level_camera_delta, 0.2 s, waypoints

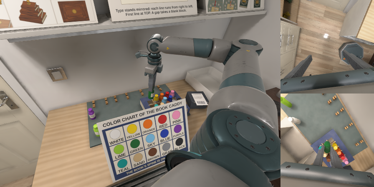R 68 474 576, -1 100 0, 42 0 91, 23. L -655 358 -200, 0 100 0, 71 0 71, 128. Base. Head -45 42. Camera 691, 0 67 74, 100 0 0

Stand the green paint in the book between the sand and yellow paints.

R551500501500500499477 L500500500 B500500500
